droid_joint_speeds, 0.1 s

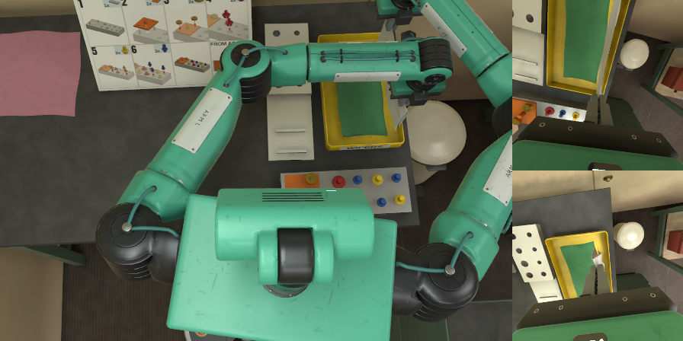R joints 77 30 -79 73 -103 90 -152, 713 -207 1028, 1 -1 -100, 23 -97 1, 2. L joints 78 -17 -87 65 76 -91 95, 517 -250 1030, 0 1 -100, 23 -97 -1, 3. Torso joints 758. Base. Camera -14 32 2221, 26 3 -97, 13 -99 0

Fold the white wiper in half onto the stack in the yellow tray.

[-0.08, -0.03, -0.04, -0.10, -0.05, -0.11, -0.05, 1.00, -0.11, -0.03, -0.07, -0.09, -0.08, 0.09, -0.05, 0.95, 0.001, 0.000, 0.000, 0.00]
